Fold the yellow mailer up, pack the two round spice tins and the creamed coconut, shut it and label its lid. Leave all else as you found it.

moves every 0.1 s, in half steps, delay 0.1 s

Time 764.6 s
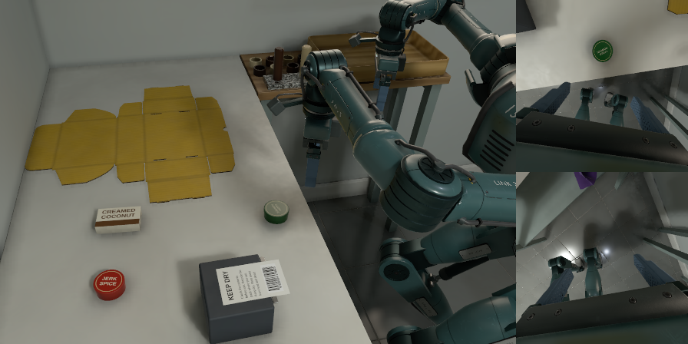C538 R582647518500600500517500598110e632605572 L531645437500600499516500599110e556599367

hold
B501499501
B504495504
B508491508
B512486511
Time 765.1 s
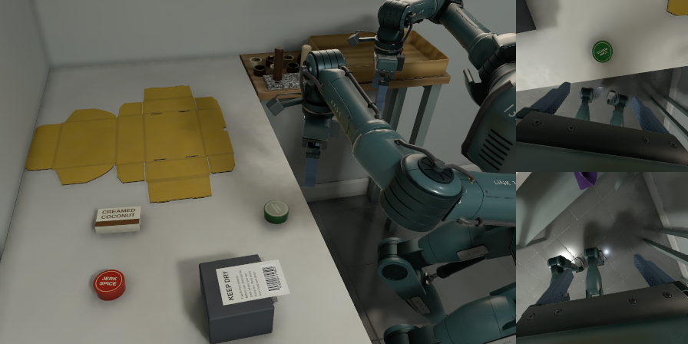C538 R580647519500600500516500599110e629605574 L530645438500600500515500599110e555599368

B516482514
B520478518
B523475521
B525472524
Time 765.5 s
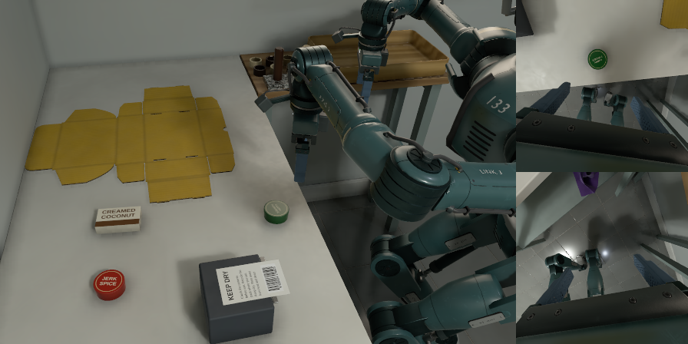C538 R569647526500600500511500599110e615605583 L523645442500600500510500600110e552599373

B528470526
B530467528
B532465529
B532465530
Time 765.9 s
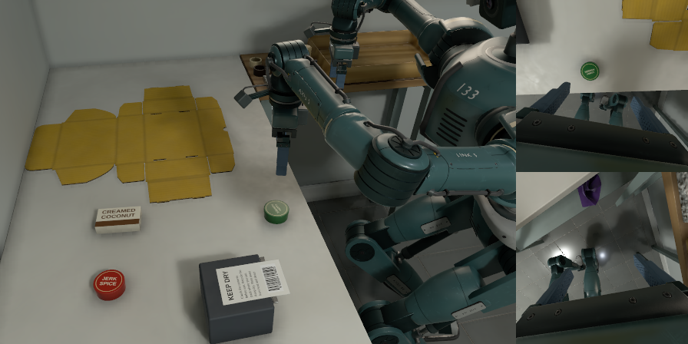C538 R551647535500600500503500600110e592605596 L512645447500600500501500600110e547599381

B533465530
B533464530
B532464530
B531466529
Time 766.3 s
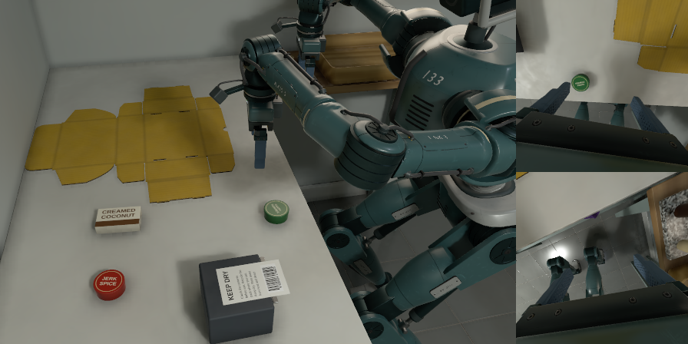C538 R530647543500600500493500600110e565605607 L500645452500600500492500600110e541599390

B530468528
B528470526
B525472524
B522475521
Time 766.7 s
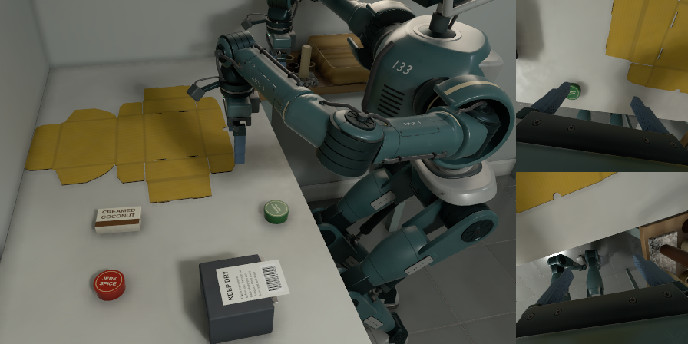C538 R512647548500600500485500599110e542605615 L489645455501600500484500599110e535599396

B519479518
B516483514
B512487511
B508491507
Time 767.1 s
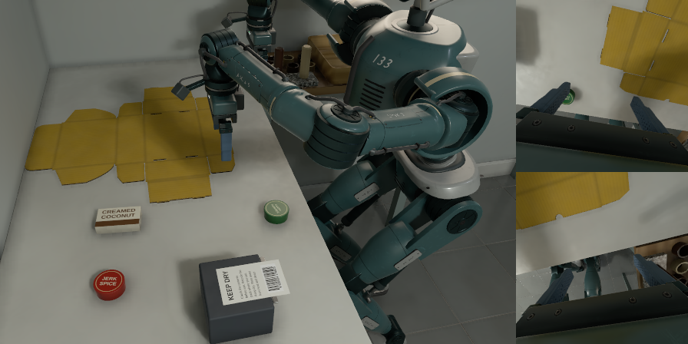C538 R501647550500600500481500598110e527605619 L483645456501600500479501598110e531599400

B504495504
hold
hold
hold
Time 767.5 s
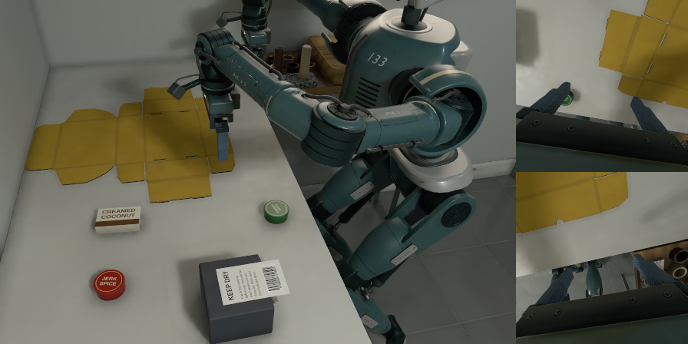C538 R499647550500600500480500598110e525605619 L482645457501600500479500598110e531599400

hold
R494502499500500500460 L497502505500500500460
R461514488500500500460 L483518530500500500460
R425526477500500500460 L466534557500500500460
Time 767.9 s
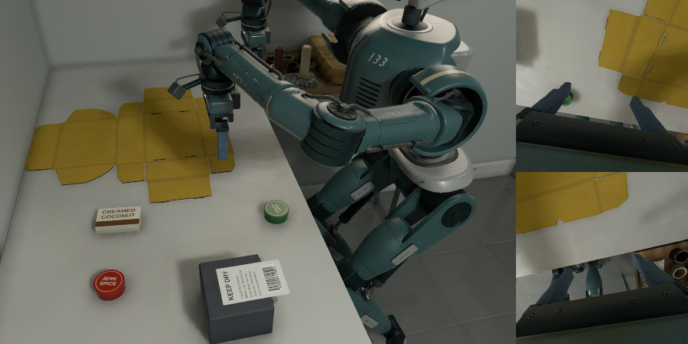C538 R496648549500600500480500598100e523605618 L481646459500600500479500598098e529599403

R408532474500500500460 L457542570500500500460
R407532473500500500460 L459540571500502500460
R407530471500500500460e452496452 L460540569500502500460
R407532471499500502460 L459540571502500501460
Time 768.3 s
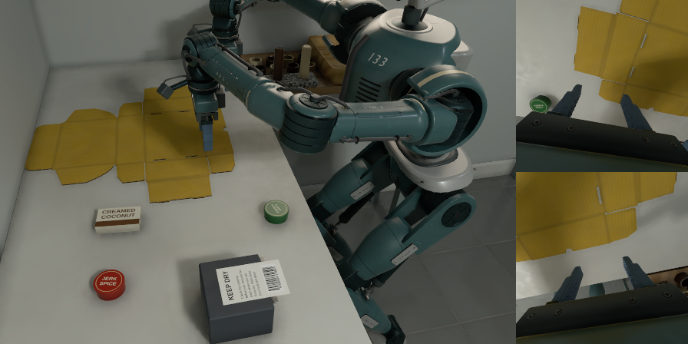C538 R476655543501600500480500598064e512605608 L471655475501600499480501598062e520604419

R407530473501500503460 L459540571501500503460
R408532474499500502460 L461542568499500502460e480520583
R415542474499500502460 L467554555500500500460e488524570
R428554479499500502463 L476566540502500501465e491534551
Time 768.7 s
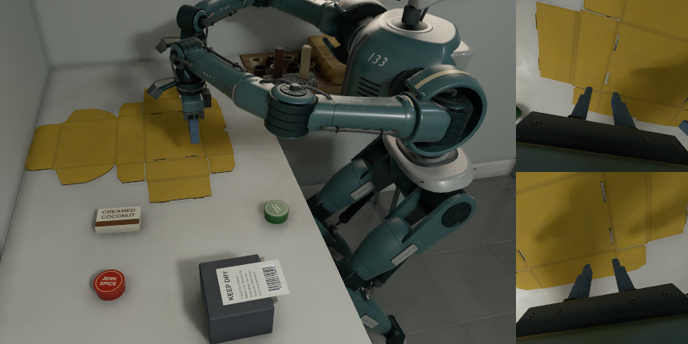C538 R456663538501600500480500598028e502607596 L463665489501600499479501598026e516609436

R458562486 L486566520e498534523
R485566495 L495556506
R498556499 L500544500
R500536500 L500532500
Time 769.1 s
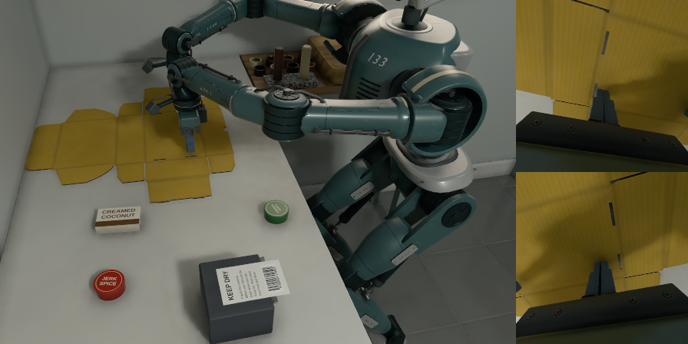C538 R450677536500600500480500598000e500613591 L461678492501600500479500598000e515616440

R500518500 L501516498
L500514500
hold
hold
R514516485 L514514485
